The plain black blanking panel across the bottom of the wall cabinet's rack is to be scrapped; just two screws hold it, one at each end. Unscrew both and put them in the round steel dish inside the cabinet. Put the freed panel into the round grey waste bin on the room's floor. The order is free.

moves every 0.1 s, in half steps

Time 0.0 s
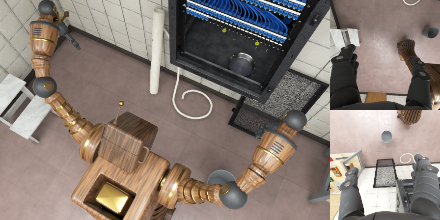C566 R607801345500600500412500548126t500425645i523574647m500574647r477574647e552771285 L363803481500600500588500452126t500576645i523426647m500426647r477426647e359777402

hold
Ri500503499r500503499
Ri500511495r500511495
Ri500517491r500517491
Ri500519489r500519489
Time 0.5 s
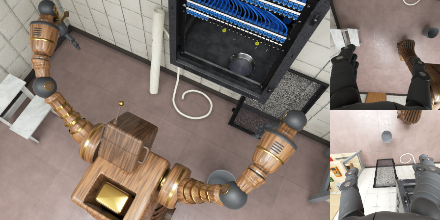C566 R607801345500600500412500548126t500425645i523585641m500574647r477585641e552771285 L363803481500600500588500452126t500576645i523426647m500426647r477426647e359777402

Ri500514491r500514491
Ri500512491r500512491
Ri500509493r500509493
hold
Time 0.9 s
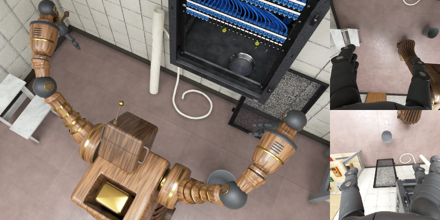C566 R607801345500600500412500548126t500424645i523600631m500574647r477600631e552771285 L363803481500600500588500452126t500576645i523426647m500426647r477426647e359777402

Ri500504497r500504497
R500504500 L500504500
R500518500e500518500 L500518500e500518500
R500536500e500536500 L498536499e498536499
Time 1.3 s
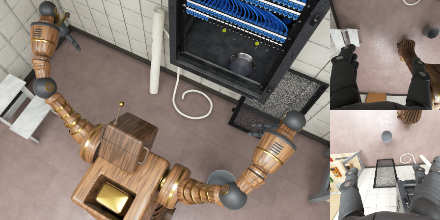C566 R607804345500600500412500548126t500424645i523603629m500574647r477603629e552772285 L363806481500600500588500452126t500576645i523426647m500426647r477426647e359779402

R500546500e502544496 L500546500e496544498
R500546500e503542495 L500546500e495542497
R498542499e501540498 L501542498e496540498
R499534497e499538502 L499534497e502538501
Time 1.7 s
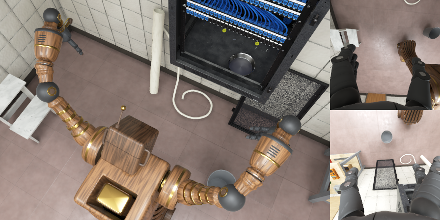C566 R607813345500600500412500548126t500424645i523603629m500574647r477603629e552782284 L363815481500600500588500452126t500576645i523426647m500426647r477426647e358788401

R499520497e496532507 L498520499e510532503
hold
hold
R500500500
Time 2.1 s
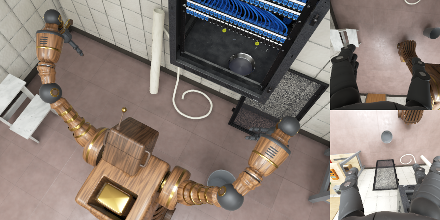C566 R607815345500600500412500548126t500424645i523603629m500574647r477603629e552786285 L363818481500600500588500452126t500576645i523426647m500426647r477426647e359792402

hold
hold
R489502522513502506500
R476504548527504513500
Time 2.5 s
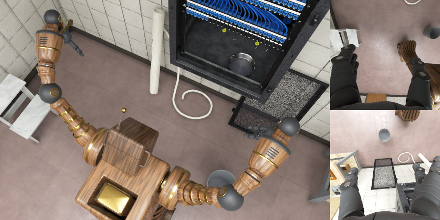C566 R605816348497600506413494549126t500424645i523603629m500574647r477603629e552786285 L363818481500600500588500452126t500576645i523426647m500426647r477426647e359792402

R467502566539504519500
R462498577546506525500t500501500m500499500
R458488580552510530500 L501500498
R460480581557512535500
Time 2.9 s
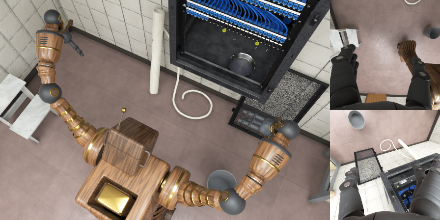C566 R597815364482592536419465547126t500425645i523603629m500573647r477603629e554788281 L363818481500600500588500452126t500576645i523426647m500426647r477426647e359792402

R468474574557512537500
R477472565557510537500
R494478553556510536500
R508484542557512535500t500501500m500499500
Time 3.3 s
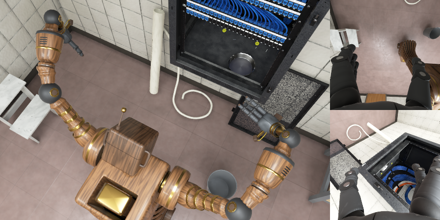C566 R592809381464556574440425527126t500426645i523603629m500573647r477603629e561796273 L363818481500600500588500452126t500576645i523426647m500426647r477426647e359792402

R523500534559512534500
R533514528560510532500 L501498498
R538528523553510528500m500501500
R534536521546508525500m500501500
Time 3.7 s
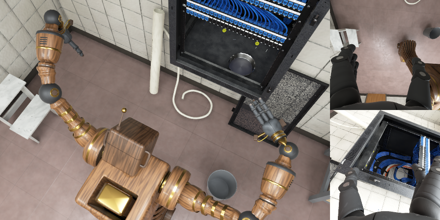C566 R599812387462512592461408495126t500427645i523603629m500572647r477603629e576822263 L363818481500600500588500452126t500576645i523426647m500426647r477426647e359792402

R522534522537506520500
R514528522528504516500m500499500
R505516513516502508500
hold
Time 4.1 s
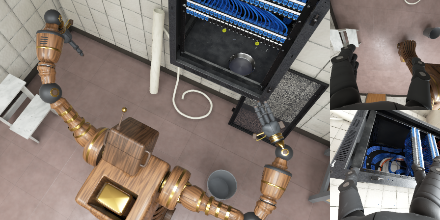C566 R602817391464491593470407480126t500427645i523603629m500571647r477603629e584844264 L363818481500600500588500452126t500576645i523426647m500426647r477426647e359792402

hold
hold
hold
R500500500
R496498500502498501500
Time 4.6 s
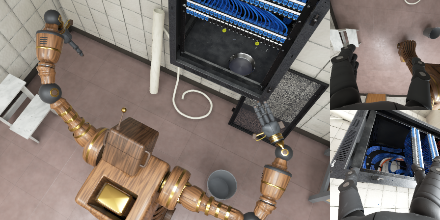C566 R602816391464492593470407480126t500427645i523603629m500571647r477603629e584845264 L363818481500600500588500452126t500576645i523426647m500426647r477426647e359792402

R489492499504496502500
R484488497505494503500
R479484497506492505500
R476480495508490506500
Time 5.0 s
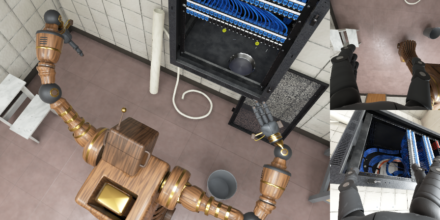C566 R598814390460487591473407475126t500427645i523603629m500571647r477603629e584844264 L363818481500600500588500452126t500576645i523426647m500426647r477426647e359792402

R474478494511490505500
R472474493513488506500
R470468492516488508500
R470464492517488511500
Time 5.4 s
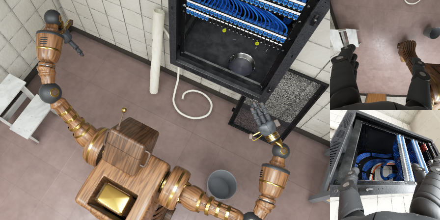C566 R592808389454476585480409464126t500427645i523603629m500571647r477603629e583841264 L363818481500600500588500452126t500576645i523426647m500426647r477426647e359792402

R476462490519488512500
R478460489519490512500
R483460489520492514500
R487458489522494515500
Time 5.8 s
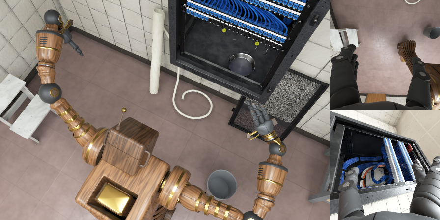C566 R587799387451460577492413450126t500427645i523603629m500571647r477603629e582837264 L363818481500600500588500452126t500576645i523426647m500426647r477426647e359792402

R492458489522496515500
R496460489521498517500
R503462490522500518500
R509466491521502517500
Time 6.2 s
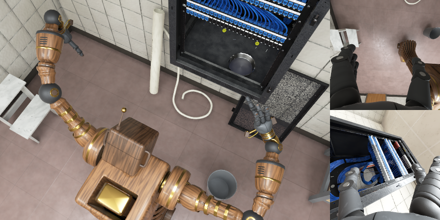C566 R587789384455442568504423437126t500427645i523603629m500571647r477603629e581833265 L363818481500600500588500452126t500576645i523426647m500426647r477426647e359792402

R514470494518504518500
R514472494516506517500
R516476495514506516500
R518480495513506515500
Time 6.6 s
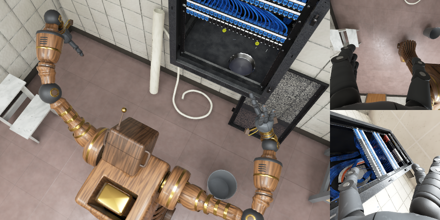C566 R590783383466429562511432427126t500427645i523603629m500571647r477603629e580829266 L363818481500600500588500452126t500576645i523426647m500426647r477426647e359792402

R517486497509508513500
R513490497508506511500
R511492496507504508500
R509494500504504506500
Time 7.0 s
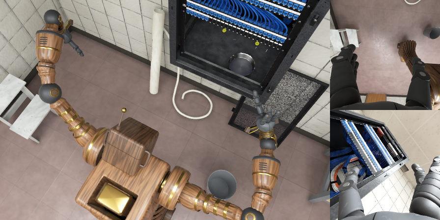C566 R594780382475423558513438423126t500427645i523603629m500571647r477603629e580827267 L363818481500600500588500452126t500576645i523426647m500426647r477426647e359792402

R504496500
R501498498
hold
hold
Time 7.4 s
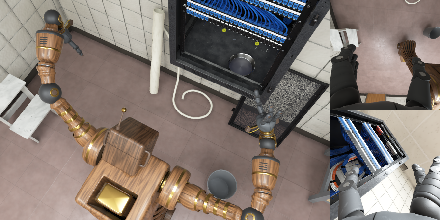C566 R594780382477422558513438422126t500427645i523603629m500571647r477603629e580827267 L363818481500600500588500452126t500576645i523426647m500426647r477426647e359792402

hold
R505518503497500510500
R511538505496498518500t500501500m500499500
R507552508493494523500t500500499m500500499
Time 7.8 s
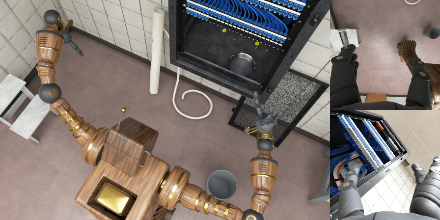C566 R596785383483422560519438424126t500427645i523603629m500571647r477603629e582833266 L363818481500600500588500452126t500576645i523426647m500426647r477426647e359792402

R502560514489490526500t500500499m500501500
R491556518490488524500t500499500m500501500
R480548522492488521500e515606510
R475544523491488518500e511594519
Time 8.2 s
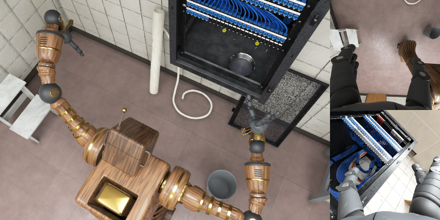C566 R593798387492424564537438431126t500426645i523603629m500572647r477603629e587858266 L363818481500600500588500452126t500576645i523426647m500426647r477426647e359792402

R472542526492486516500t500501500m500499500e507596521
R466538528492484516500e504604533
R462536528491484513500e498598544
R455538533491484513500e492604552
